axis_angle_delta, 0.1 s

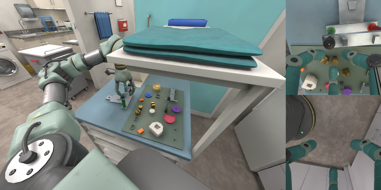R 233 -440 57, 0 0 -100, -3 -100 0, 70, tips 0 -43 147, 38 22 147, -37 21 147. L 397 370 132, 0 -6 -100, 69 72 -4, 34, tips 0 26 146, 21 -13 146, -21 -12 146. Base. Head 34 40. Camera 93 48 479, 63 43 -64, 56 -83 0

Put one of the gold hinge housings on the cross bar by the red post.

right position: 0.0 0.0 0.0; rotation: 0.86 0.50 0.07 0.1; gripper: 7.0; thumb: 0.0 0.0 0.0; index: -0.1 0.0 -0.1; middle: 0.0 0.0 0.0
left position: 4.3 -5.3 -4.1; rotation: -0.30 -0.92 -0.26 5.9; gripper: 3.5; thumb: 0.0 0.1 0.0; index: 0.0 0.0 0.0; middle: 0.0 0.0 0.0
